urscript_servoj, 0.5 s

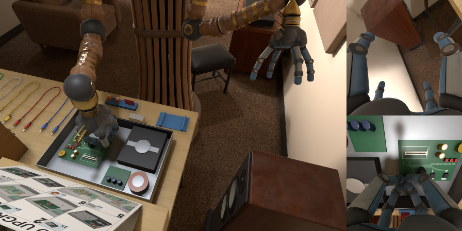R joints 14 24 -26 82 11 -104 162, 700 -196 63, 0 0 -100, -87 -50 0, 6, tips 0 -11 177, 14 2 178, 1 14 179, -14 1 178. L joints -52 19 107 133 12 -108 36, 503 488 228, 58 0 -82, 0 -100 0, 195, tips 0 110 179, 110 0 179, 0 -110 179, -110 0 179. Torso joints 504. Base. Camera 1126 76 753, -63 -1 -78, -2 100 0
servoj([0.2491, 0.4220, -0.4582, 1.4326, 0.1865, -1.8121, 2.8348]) # right
rq_move(247) # right
set_thumb([0.000, -0.011, 0.177]) # right
set_index([0.014, 0.002, 0.178]) # right
set_middle([0.001, 0.014, 0.179]) # right
set_ring([-0.014, 0.001, 0.178]) # right
servoj([-0.9055, 0.3379, 1.8675, 2.3206, 0.2102, -1.8809, 0.6319]) # left
rq_move(0) # left
set_thumb([0.000, 0.110, 0.179]) # left
set_index([0.110, 0.000, 0.179]) # left
set_middle([0.000, -0.110, 0.179]) # left
set_ring([-0.110, 0.000, 0.179]) # left
set_torso([0.504])
set_base([0.000, 0.000, 0.0000])

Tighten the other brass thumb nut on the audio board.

servoj([0.3670, 0.4519, -0.6323, 1.4477, 0.2708, -1.8063, 2.0159]) # right
rq_move(243) # right
set_thumb([0.000, -0.015, 0.179]) # right
set_index([0.014, -0.001, 0.179]) # right
set_middle([0.000, 0.014, 0.179]) # right
set_ring([-0.015, 0.000, 0.179]) # right
servoj([-0.9090, 0.3397, 1.8738, 2.3207, 0.2106, -1.8795, 0.6284]) # left
set_torso([0.505])
set_base([0.000, 0.000, 0.0007])
